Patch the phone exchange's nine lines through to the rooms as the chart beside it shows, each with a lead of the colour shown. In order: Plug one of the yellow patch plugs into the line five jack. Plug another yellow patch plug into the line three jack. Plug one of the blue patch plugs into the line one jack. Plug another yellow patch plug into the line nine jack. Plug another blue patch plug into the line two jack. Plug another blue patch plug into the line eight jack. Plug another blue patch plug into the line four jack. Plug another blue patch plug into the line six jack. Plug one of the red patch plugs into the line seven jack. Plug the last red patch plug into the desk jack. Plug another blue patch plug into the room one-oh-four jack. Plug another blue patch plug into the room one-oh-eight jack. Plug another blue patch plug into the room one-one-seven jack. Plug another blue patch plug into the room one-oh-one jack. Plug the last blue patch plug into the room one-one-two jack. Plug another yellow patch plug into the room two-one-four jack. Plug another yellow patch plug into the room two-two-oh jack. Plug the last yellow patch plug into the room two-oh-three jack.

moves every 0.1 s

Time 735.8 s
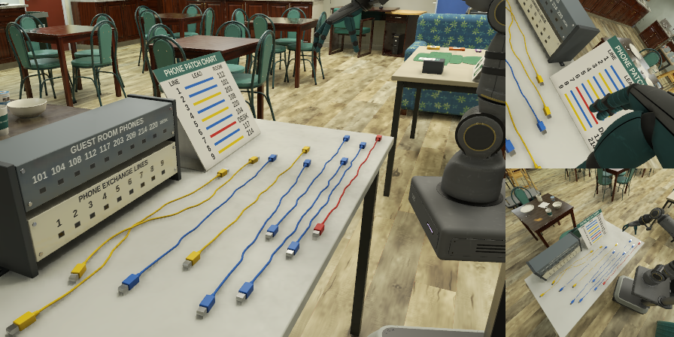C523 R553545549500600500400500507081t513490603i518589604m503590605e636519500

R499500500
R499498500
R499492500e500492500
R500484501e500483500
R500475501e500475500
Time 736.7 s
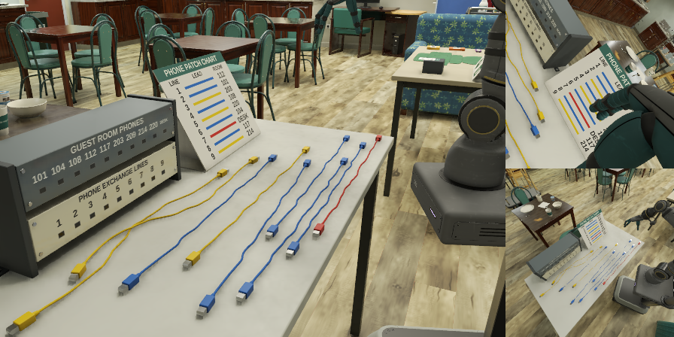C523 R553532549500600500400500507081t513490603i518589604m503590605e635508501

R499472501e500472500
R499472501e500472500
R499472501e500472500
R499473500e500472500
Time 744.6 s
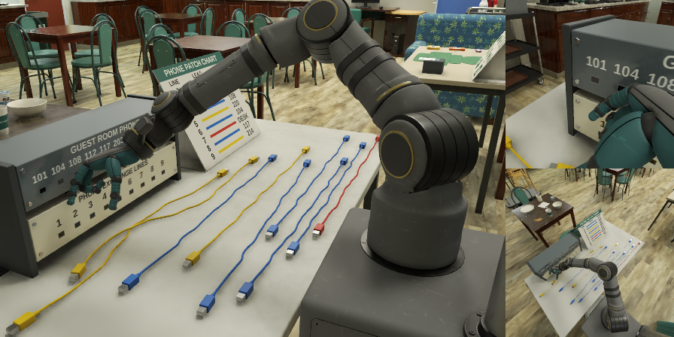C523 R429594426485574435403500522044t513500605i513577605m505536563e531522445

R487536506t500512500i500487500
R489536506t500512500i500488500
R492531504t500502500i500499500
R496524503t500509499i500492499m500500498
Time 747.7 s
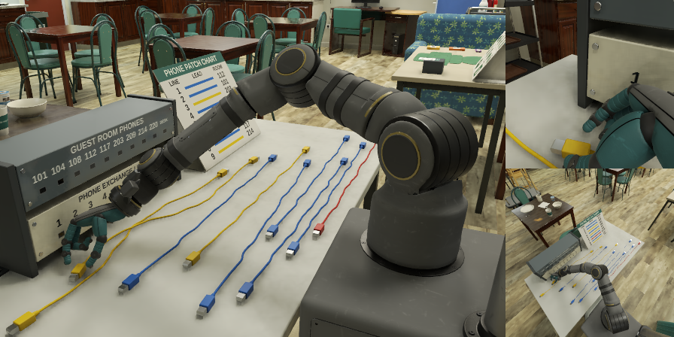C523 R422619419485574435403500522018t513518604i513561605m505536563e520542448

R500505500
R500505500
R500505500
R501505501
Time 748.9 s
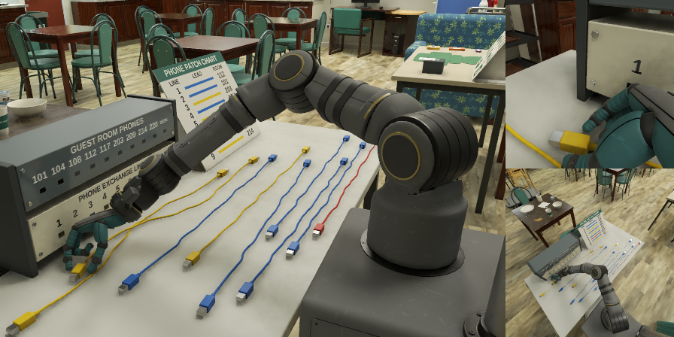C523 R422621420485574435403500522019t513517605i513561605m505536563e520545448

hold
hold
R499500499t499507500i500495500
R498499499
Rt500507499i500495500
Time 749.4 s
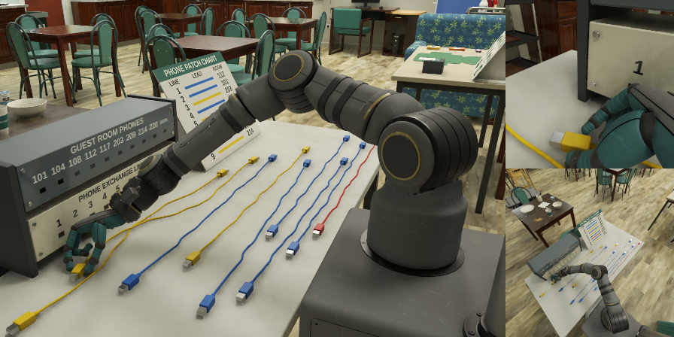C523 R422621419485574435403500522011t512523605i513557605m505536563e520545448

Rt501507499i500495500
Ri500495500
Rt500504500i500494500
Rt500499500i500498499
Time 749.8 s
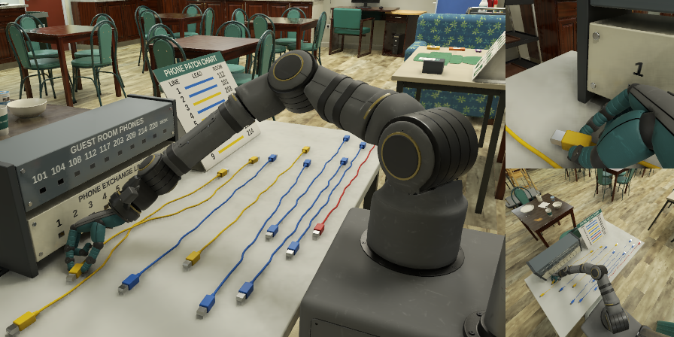C523 R422621419485574435403500522005t513527605i513553606m505536563e520544448

Rt500504499i500494498m500500499
Rt501509497i501491497m500500497
Rt501510497
Rt501511497m500500497
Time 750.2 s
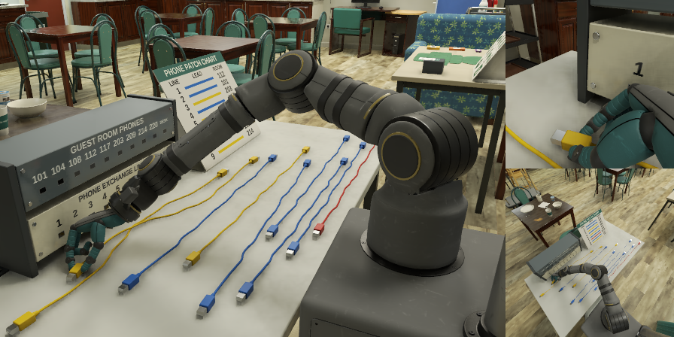C523 R422621419485574435403500522004t513527604i513552605m505537560e520545448

Rt501510497i502491497m500500497
hold
Rm500500497
R500496502
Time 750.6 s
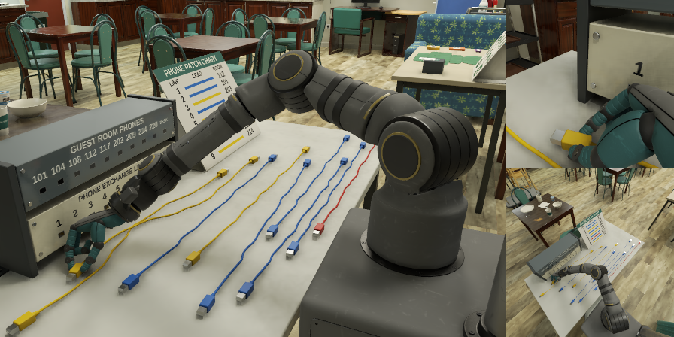C523 R422621419485574435403500522004t513528604i514552605m505537557e520545448

R501490506500501500500
R502484509500504501500m500500498
R504482511500510500500
R507483512500515500500
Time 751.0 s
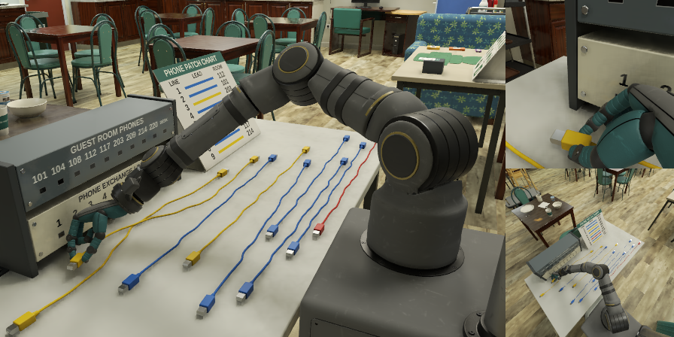C523 R422617422481574436404500529004t513528604i514552605m505537555e522541448

R509484513500520500500m500501498
R512486515500522500500
R514487516500523500500
R515489516500524500500
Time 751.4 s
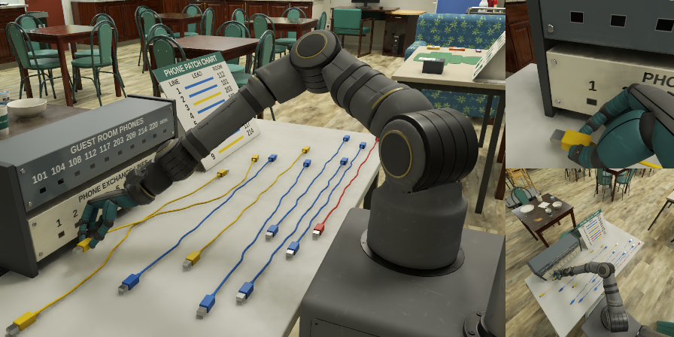C523 R425612427466574443414500551004t513528604i514552605m505538553e529537452

R516490516500524500500
R517492516500524500500
R518493516500524500500
R518494516500524500500e517504508
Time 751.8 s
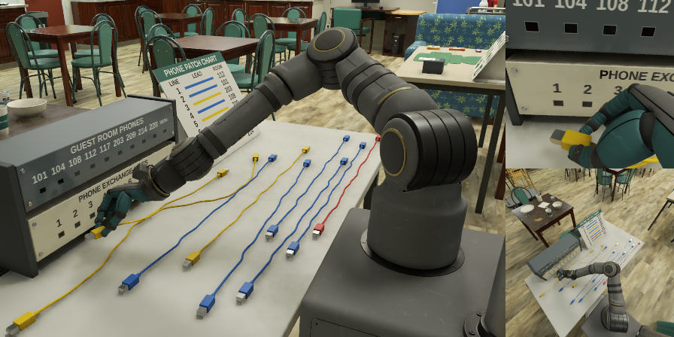C523 R430610433451574454432500573004t513528604i514552605m505538553e536536455

R518494516500524501500
R518495516500524500500
R518495516500524500500
R518496515500524500500
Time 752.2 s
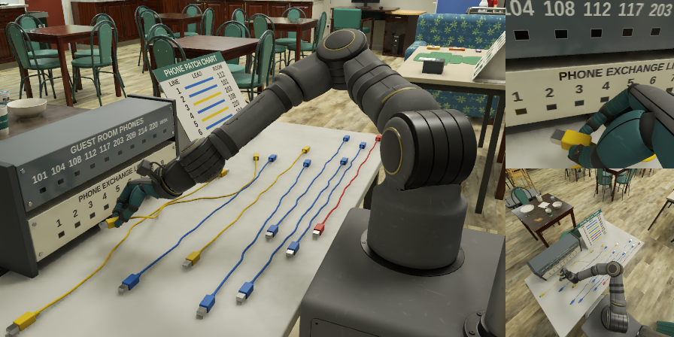C523 R436608439440574469454500589004t513528604i514552605m505538553e541536457

R518496515500524500500
R517496515500524500500e498500499
R517496516500524500500e497501499
R516497516500524500500e495502499
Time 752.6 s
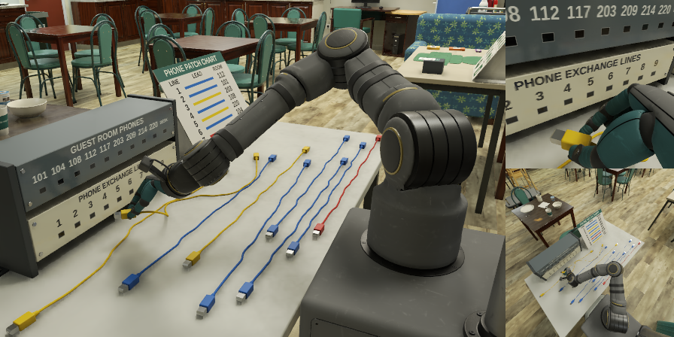C523 R442607445434574486480500598004t513528604i514552605m505538553e541536457

R515497517501524500500e494502499
R513498518501524500500
R511499519500524500500
R507501520500525500500
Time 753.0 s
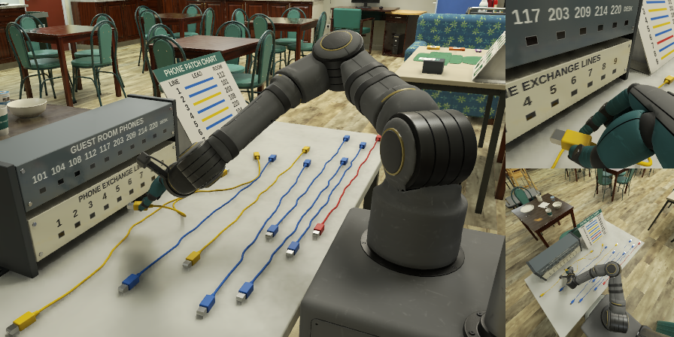C523 R446606451433574505507500600004t513528604i514552605m505538553e539537456

R502502521500525500500
R496504520500525499500
R490506518500524499500
R486507514500523500500
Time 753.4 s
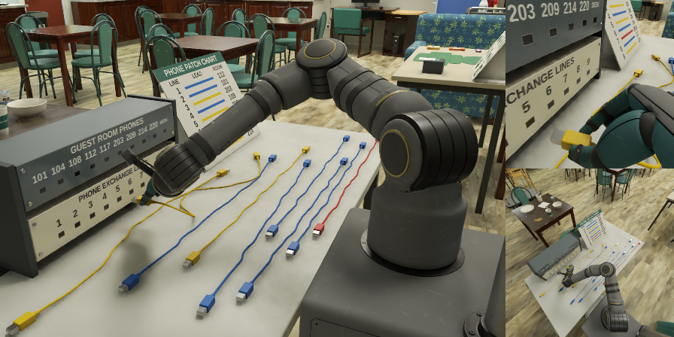C523 R444607458437574523534500594004t513528604i514552605m505538553e531540454

R485507510500520500500e470521488
R485507507500516500500
R485507507500511500500
R487506506
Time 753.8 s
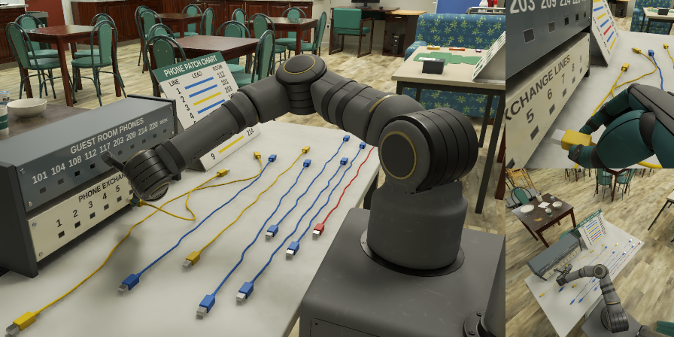C523 R439610461442574534550500586004t513528604i514552605m505538553e522546450

R492503504501503500500
hold
hold
hold
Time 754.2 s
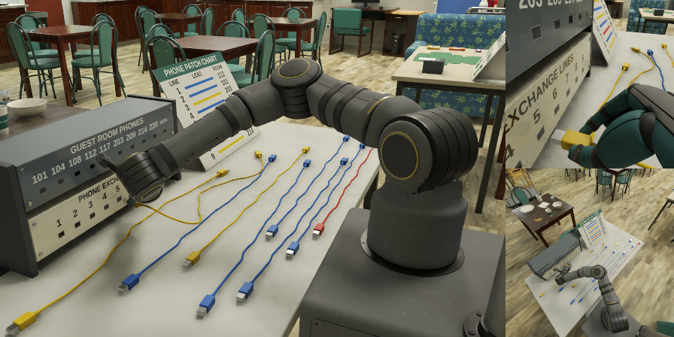C523 R438611462443574535552499586004t513528604i514552605m505538553e520548449

hold
R496500502498499499500
R493500504497499498500
R490500505
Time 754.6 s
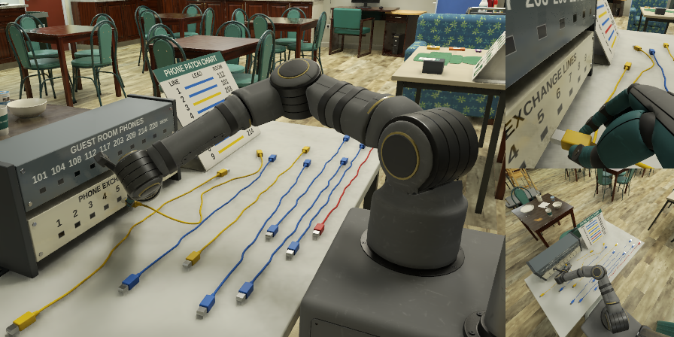C523 R437611462444575533551500586004t513528604i514552605m505538553e520548448

R490500505499499499500
R491500504t502510497i500492498
R492500504
hold
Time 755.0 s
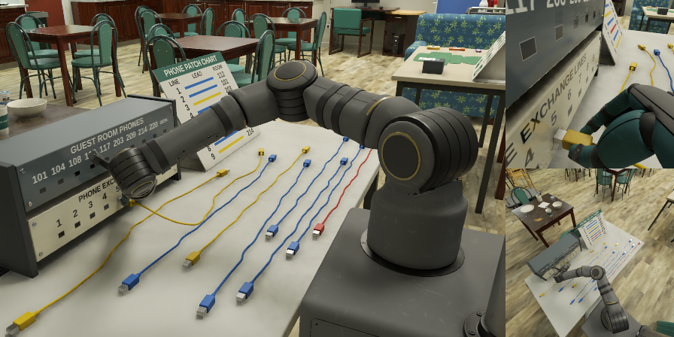C523 R434611464444576533551500586004t513528604i513552606m505538553e518548447

hold
hold
hold
R497500502
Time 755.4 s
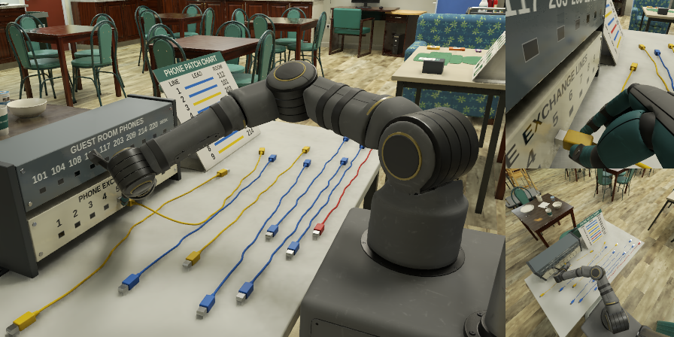C523 R434611464444576533551500586004t513529604i513553606m505538553e518549447

R496500502t503516494i503483493m500500501
R496500502t504525488i505473487
Rt505529486i506470485
Ri506471485
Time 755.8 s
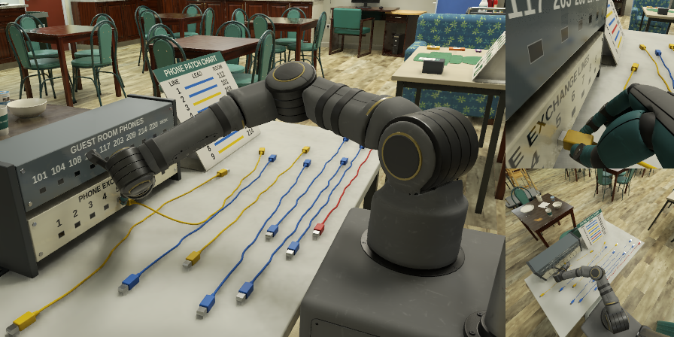C523 R433611464444576533551500586003t512530604i513552605m505538554e518549447

Rm500500499
Rt506528485
hold
R498500501
R496501501
R495501502
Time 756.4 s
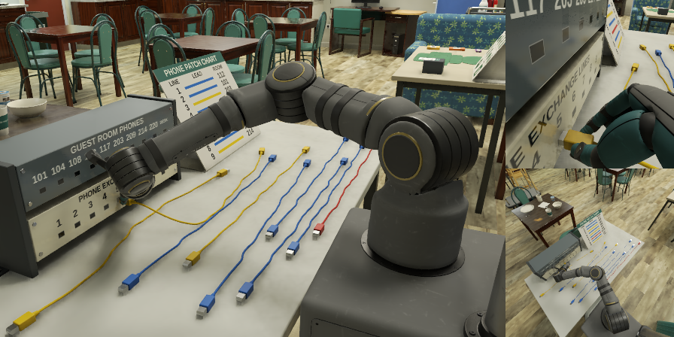C523 R433611464444576533551500586002t512530603i513552605m505538553e517549447

R494501502
R494500502
R494500502
R493501502
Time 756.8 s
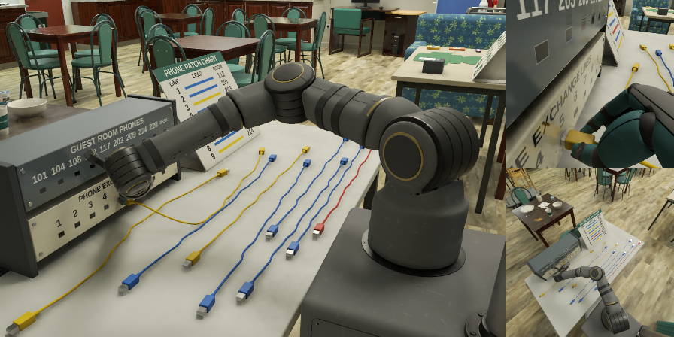C523 R432611464444576533551500586002t512530603i513552605m505538553e517549446

R493501502
R492501502
R492501502
R492501502
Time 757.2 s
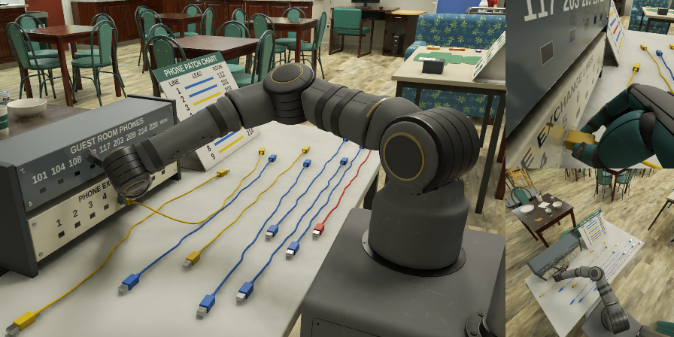C523 R431611465444576533551500586002t512531603i513553605m505538553e516549446

R493501502t507526487
hold
R494501501
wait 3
R499499502t504514495i503483494
R503498503t500499500i500499500
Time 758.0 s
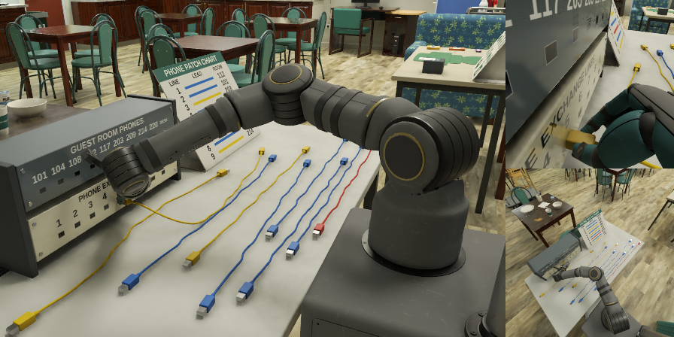C523 R431611465444576533551500586002t511531603i513553605m505538553e516550445

R503496503i500501500
R503493503t500499500i500502500
R506484500t501500500i500502500
R512476497500499500500t501500499i500503500
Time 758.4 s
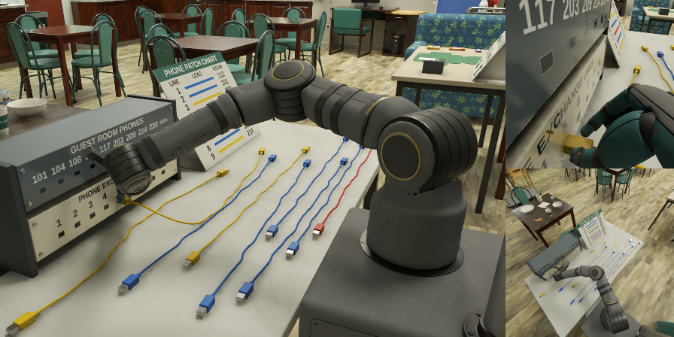C523 R432609465444576533550500586007t511527604i513555606m505538553e517548447

R524475491500493500500t501495500i500503500m500499504e526479515
R533480484500487500500t501494501m500500505e538476520
R533486474500481500500m500500505e540478519
R525491466500478500500m500500504
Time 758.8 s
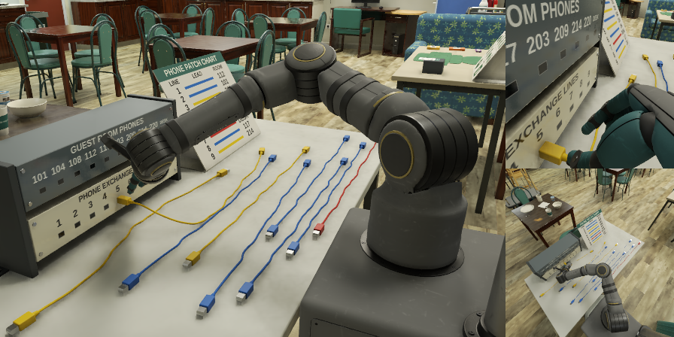C523 R440601461440576526540500592013t512522604i513558606m505537557e528540452

R511495461500476500500m500501503
R499498458500476500500m500500502
R491499458500475500500m500500502
R486500459500475500500e501498500
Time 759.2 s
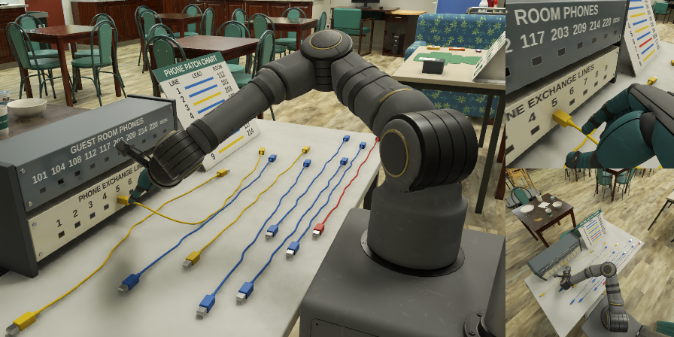C523 R442600447435575509514500599014t512521604i513558606m506537560e533536453

R483500459499475500500m500500502e499501500
R482500460499476501500
R481500460499476501500
R481500460500476501500
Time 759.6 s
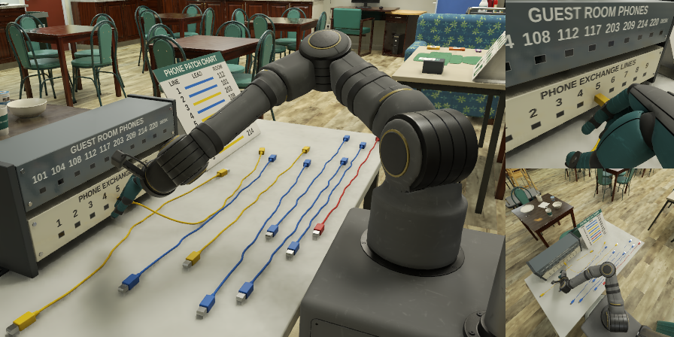C523 R436600433435575491487500599014t512521604i513558606m506537562e532536453

R480500460500475501500
R481500460500475501500e492504497
R481500460500475501500e492506498
R481500460500476500500e491505497
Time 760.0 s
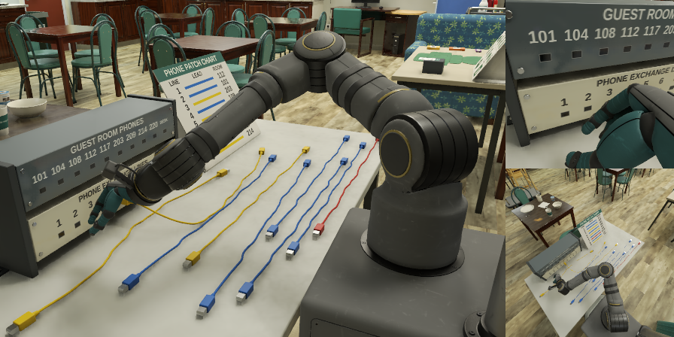C523 R430600419439575473460500591014t512521604i513558606m506537562e529537452

R480501460500476500500e488506495
R480504461499476500500
R481510462499475501500
R483515465499476501500
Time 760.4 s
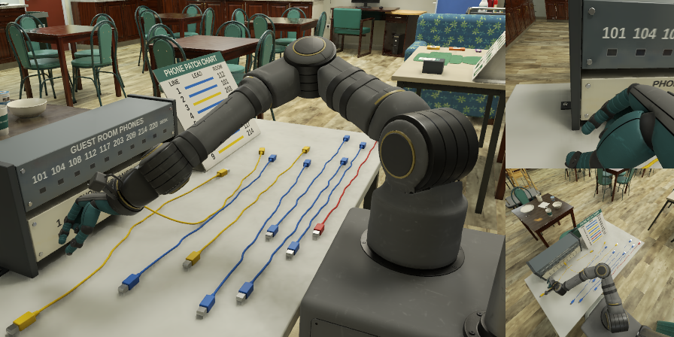C523 R424602405449575458436500577014t512521604i513558606m506537562e524539450

R487521474499478501500
R491524484500481500500
R495523493500486500500
R498518498500490500500
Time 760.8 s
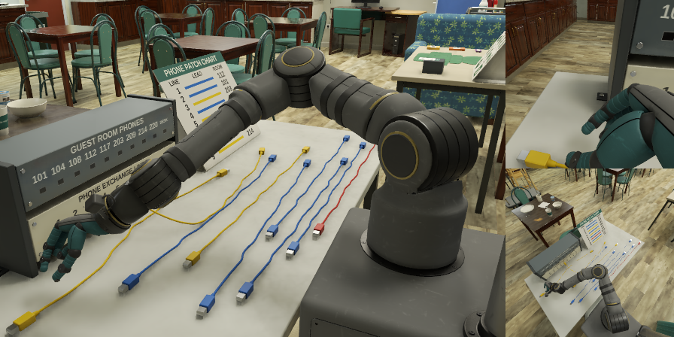C523 R420609398459575447420500561014t512521604i513558606m506537562e521543448

R499511500499494500500
hold
hold
hold
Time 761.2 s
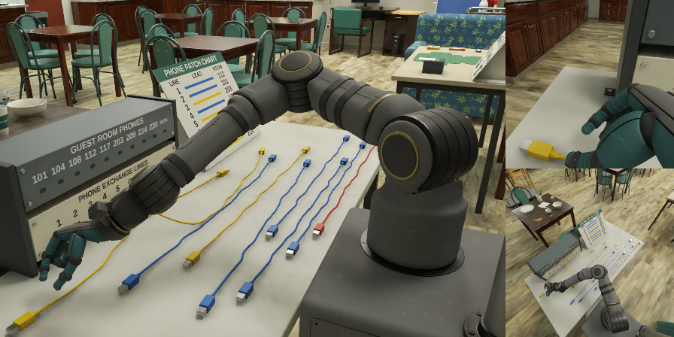C523 R420612397462574444417500556014t512521604i513558606m506537562e520545448

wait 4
R500499501
hold
hold
R497502495
R493505489500501501500e491511495
R488509481501502501500e484517490
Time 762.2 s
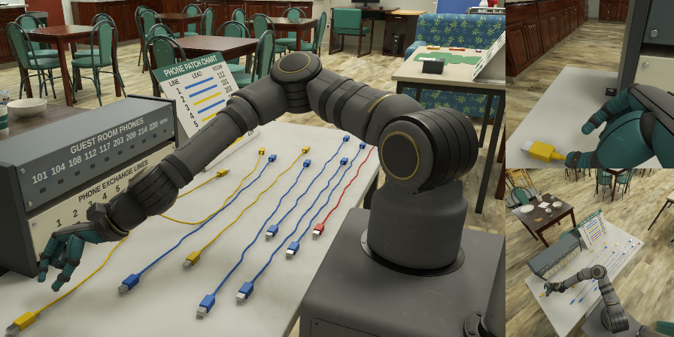C523 R419612396462574445418500557014t512521604i513558606m506537562e519545448

R485512476501503500500e480520486
R485515477e480521485
R488517480500503500500e483521486
R493517487e489516490
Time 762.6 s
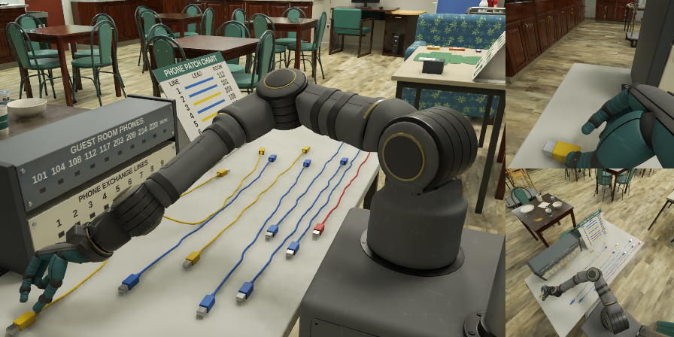C523 R415616390461575446419500559014t512521604i513558606m506537562e513552443

R496514493e492514493
R499509497e498508498
hold
hold
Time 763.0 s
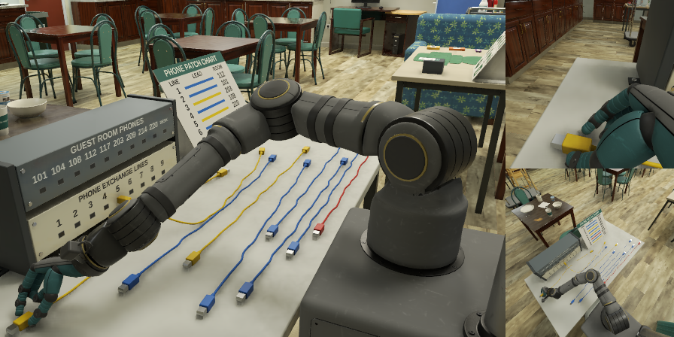C523 R414621387460574447420500560014t512521604i513558606m506537562e511555442

hold
R500499501
hold
Rt500505500i500494500
hold
Rt500505500i500493500
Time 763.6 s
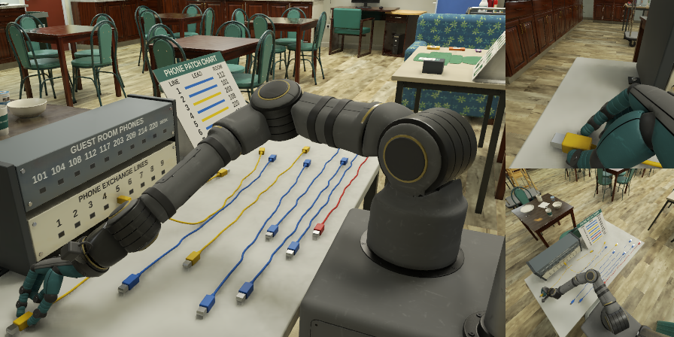C523 R414621387460574447420500560009t512524604i513554606m506537562e512555442

Rt501504500i501493500
Rt501500500i501497500
Rt501505499i501494498
Rt500509497i501491496m500500497
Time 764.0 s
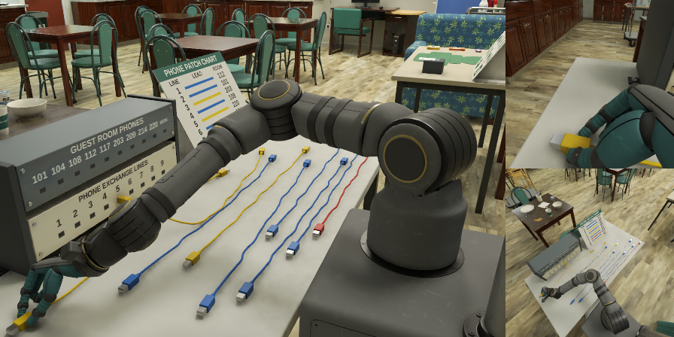C523 R414621387460574447420499560006t513525605i513551606m506537562e512555442

Rt501511496i501491496
Rt501512497i502490497
Rm500500497
hold
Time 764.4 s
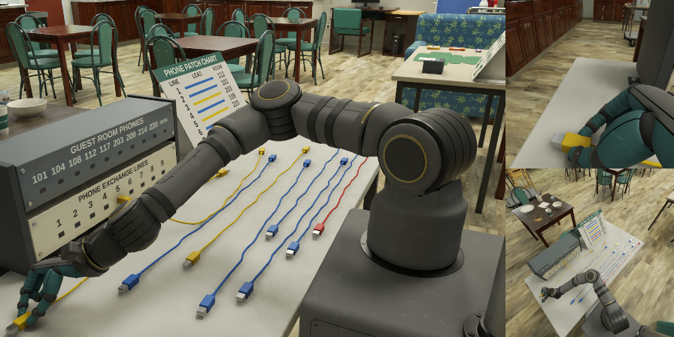C523 R414621387460574447420500560005t513527604i514550606m506537559e512555442

Rt501510497m500500497
hold
Rm500500498
R500498501500501500500
R502493504m500500498
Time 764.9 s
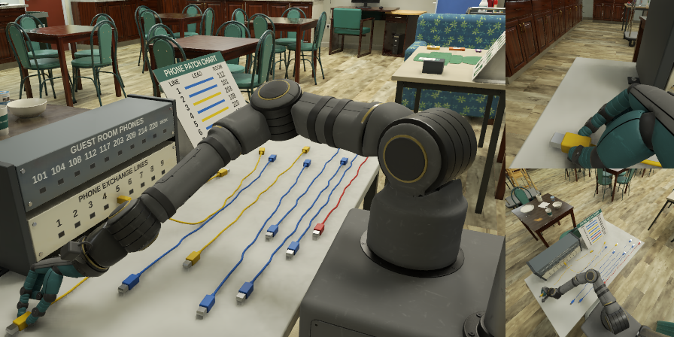C523 R414621387459574447420499560005t513527604i514550606m506537555e512555442

R504486507500503500500
R508481512500507500500
R511479516500513500500m500501498
R514480520500518500500
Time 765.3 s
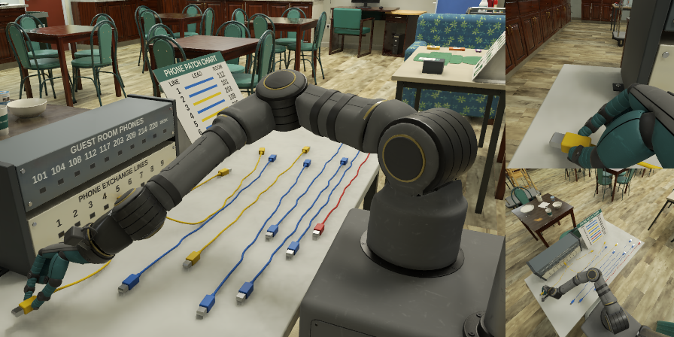C523 R416615391455574451426499567005t513527604i514550606m506538553e514552443

R517481524500521500500
R518484527500523500500e510492508
R520487530500524500500e509494507
R520490530500525500500e507497506
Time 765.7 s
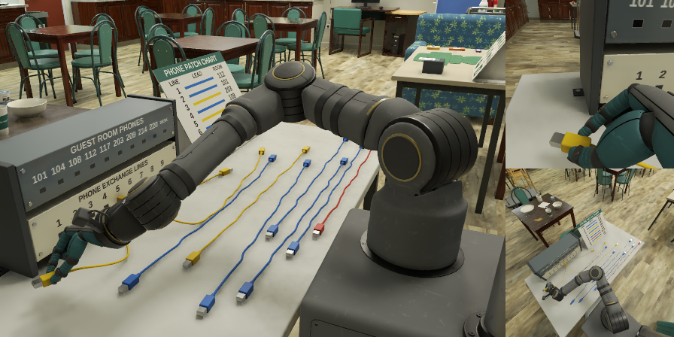C523 R422610400443574464446500584005t513527604i514550606m506538552e517548446

R521492531500525499500e506498505
R521494531500525499500
R521495531500525499500
R520495531500525500500
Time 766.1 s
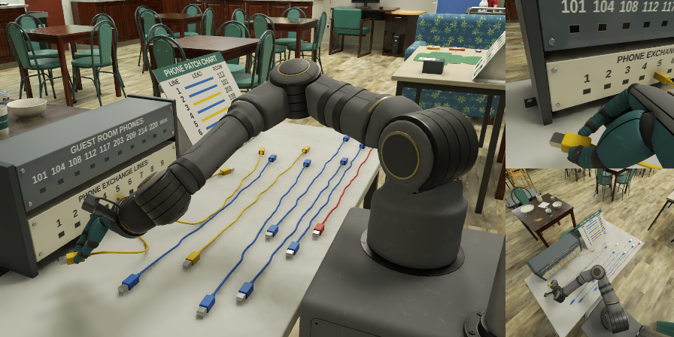C523 R428608411436574481471500596005t513527604i514550606m506538552e519548448

R520495531500525500500
R520495532500525500500
R520495532500525499500e501503501
R519496532501525499500
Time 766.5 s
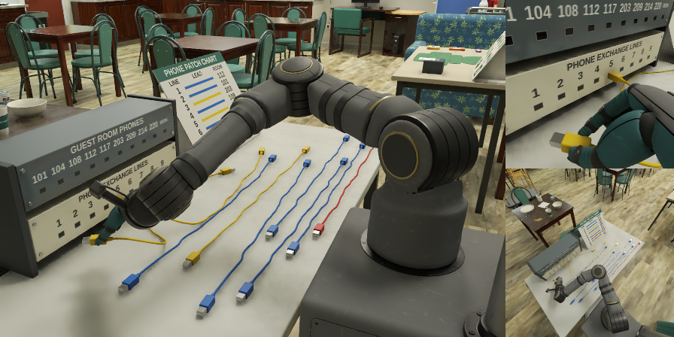C523 R435606422433574499499500600005t513527604i514550606m506538552e520547449

R517497532500525499500
R513498533500525500500
R508500534500525500500
R499503534500525500500
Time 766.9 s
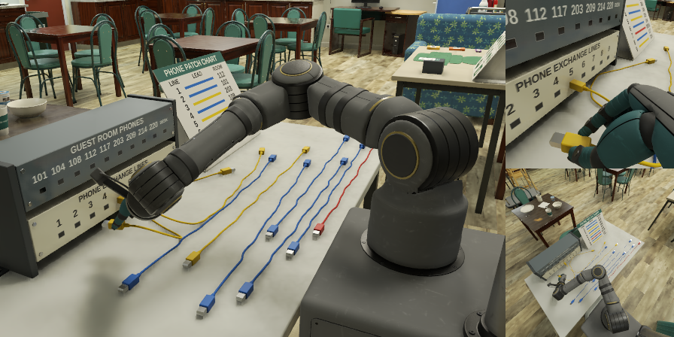C523 R439606433436575517527501596005t513527604i514550606m506538552e520548449

R491506531500524499500
R484508525500522500500
R481509518500519500500
R481509513501513500500t502510497e481516482
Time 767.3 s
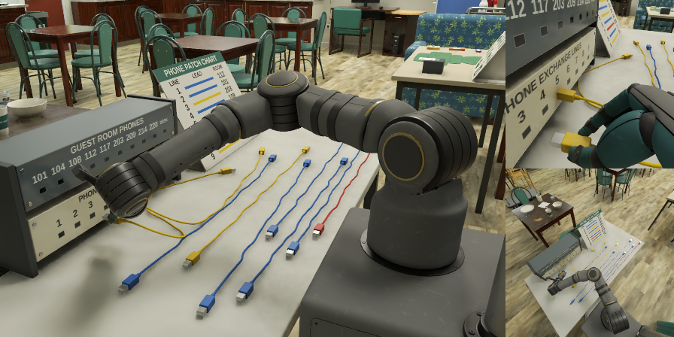C523 R434608442442575532550501587005t513527604i514550606m506538552e514552444

R483508510501508500500
R488505506500504500500
hold
hold
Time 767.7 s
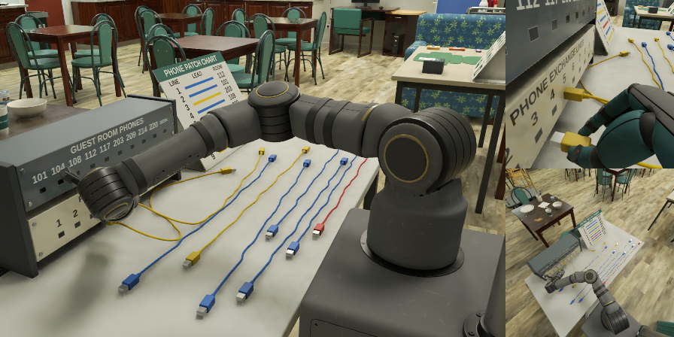C523 R430610444444575536554500584005t513527604i514550606m506538552e510555440

hold
hold
R496499503500498499500
R492499505500497498500
R490499506
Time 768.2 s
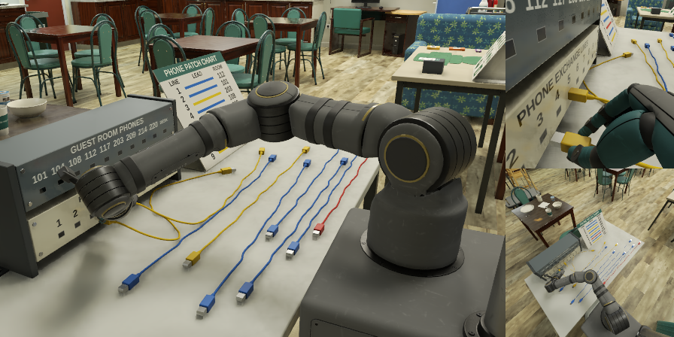C523 R428610445445576534552500585005t513527604i514550606m506538552e510555439

R490500505
R491500505
R491500505
hold
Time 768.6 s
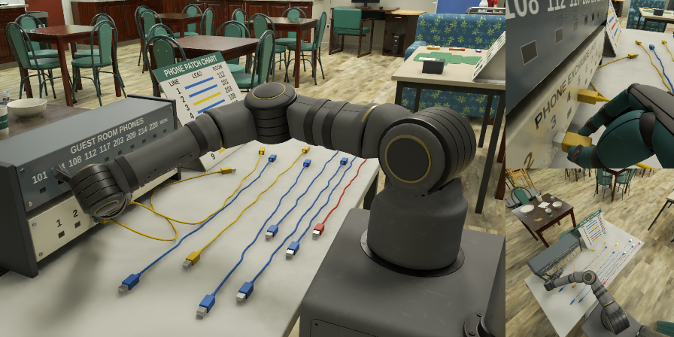C523 R425610446445576534552499585005t513527604i514550606m506538552e508556438

hold
hold
hold
R497501502t504517494i503482493m500499501
R496501502t505527488i505472486
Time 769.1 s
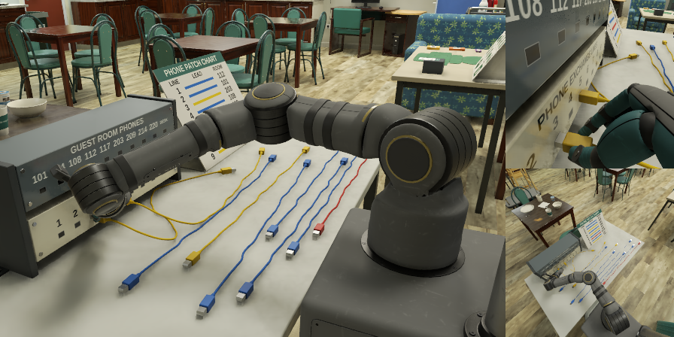C523 R425610446445576534552499585005t513527604i515551606m506538553e508556437

Rt505530485i505469482
Ri504468482
hold
Ri507469483
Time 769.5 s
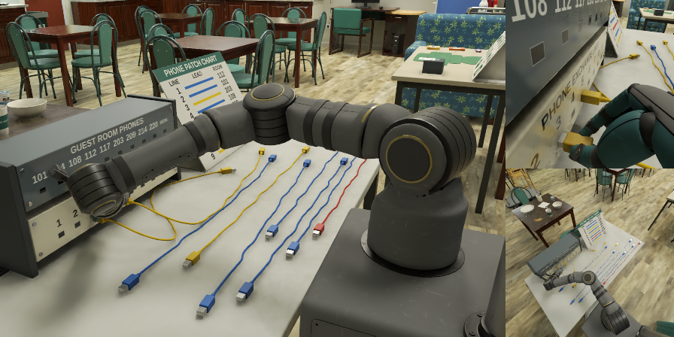C523 R425610446445576534552499585003t512528604i513550606m506537553e508556437

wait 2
R497501502
R496501502
R495501502
R494501502
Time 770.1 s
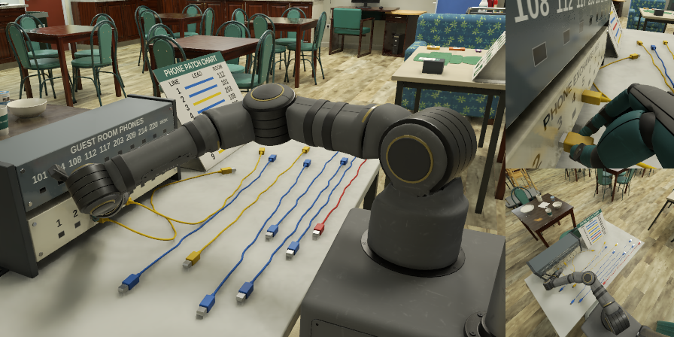C523 R424610446445576534552499585003t512529604i513550606m506537553e507556437

R494501503
R494501503
R493501503
R493502502
